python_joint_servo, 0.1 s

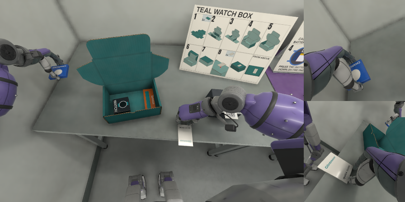R joints 21 63 -41 123 72 -50 -41, 277 -167 865, 0 -2 -100, 19 98 -2, 14, tips 15 27 125, 15 67 125, 6 43 75, -10 40 66. L joints 37 43 -8 95 40 -73 18, 532 362 979, 4 -8 -100, -99 -12 -3, 65, tips 15 -6 124, 24 -85 126, 6 -86 125, -10 -43 56. Torso joints 511. Base. Head -6 60. Camera 102 -7 1389, 49 -5 -87, -10 -99 0
right.servo_j([0.362, 1.107, -0.718, 2.150, 1.255, -0.880, -0.716])
right.gripper.move(0.014)
right.move_thumb(0.015, 0.027, 0.125)
right.move_index(0.015, 0.067, 0.125)
right.move_middle(0.006, 0.043, 0.075)
right.move_ring(-0.010, 0.040, 0.066)
left.servo_j([0.646, 0.758, -0.132, 1.659, 0.696, -1.275, 0.315])
left.gripper.move(0.065)
left.move_thumb(0.015, -0.006, 0.124)
left.move_index(0.024, -0.085, 0.126)
left.move_middle(0.006, -0.086, 0.125)
left.move_ring(-0.010, -0.043, 0.056)
torso.move(0.511)
base.move(0.000, 0.000, 0.000)
head.move(-0.101, 1.050)

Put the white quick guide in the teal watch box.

right.servo_j([0.343, 1.118, -0.722, 2.168, 1.238, -0.868, -0.701])
right.gripper.move(0.015)
right.move_thumb(0.016, 0.026, 0.124)
right.move_index(0.016, 0.068, 0.126)
left.servo_j([0.646, 0.759, -0.132, 1.660, 0.696, -1.275, 0.315])
left.gripper.move(0.050)
left.move_thumb(0.016, -0.024, 0.123)
left.move_index(0.023, -0.077, 0.125)
left.move_middle(0.007, -0.078, 0.124)
